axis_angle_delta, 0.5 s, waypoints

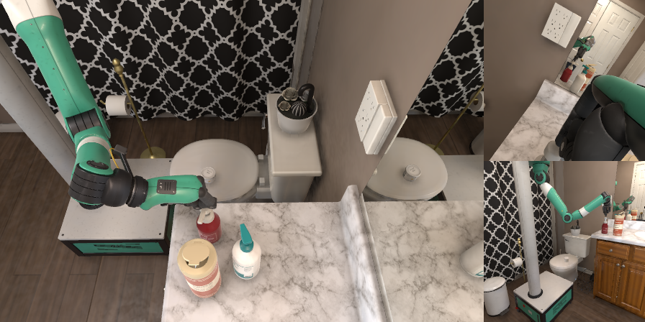R 527 -455 1068, 33 10 -94, 94 -1 33, 0, tips 29 55 100, 26 59 153, 8 54 93. Camera 627 -842 1806, 0 57 -82, 100 -1 -1

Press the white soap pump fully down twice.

position: -0.1 0.2 -2.7; thumb: 0.0 0.0 0.0; index: 0.0 -0.1 0.0; middle: 0.0 0.0 0.0
